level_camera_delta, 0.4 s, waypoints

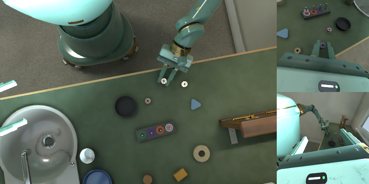R -327 681 27, 91 7 40, 40 -30 -86, 110. L 95 913 116, -34 61 -72, -91 0 42, 20. Camera 951, 0 100 8, 100 0 0

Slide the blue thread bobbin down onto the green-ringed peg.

R500500500500500500500 L474470436499487499495
